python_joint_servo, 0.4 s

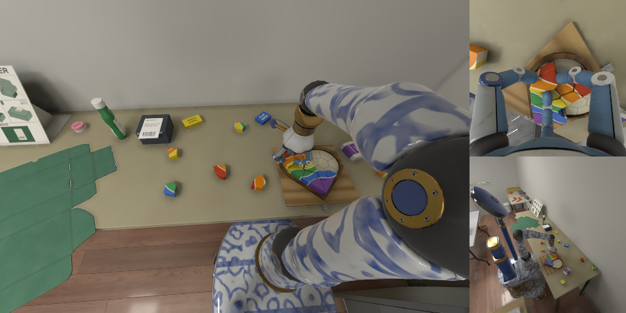R joints -17 -9 -27 127 -5 60 65, 349 -65 42, 2 -1 -100, 30 -95 1, 32, tips 0 -26 133, 21 11 133, -20 11 133. Torso joints 242. Base. Camera 13 146 535, 59 -4 -81, -6 -100 0
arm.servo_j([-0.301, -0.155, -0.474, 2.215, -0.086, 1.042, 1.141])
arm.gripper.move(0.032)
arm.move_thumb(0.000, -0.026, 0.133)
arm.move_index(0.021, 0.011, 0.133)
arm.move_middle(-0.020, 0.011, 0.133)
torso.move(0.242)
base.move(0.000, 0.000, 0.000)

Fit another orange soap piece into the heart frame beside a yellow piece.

arm.servo_j([-0.301, -0.148, -0.473, 2.229, -0.084, 1.021, 1.141])
arm.gripper.move(0.017)
arm.move_thumb(0.000, -0.023, 0.131)
arm.move_index(0.017, 0.009, 0.130)
arm.move_middle(-0.016, 0.008, 0.130)
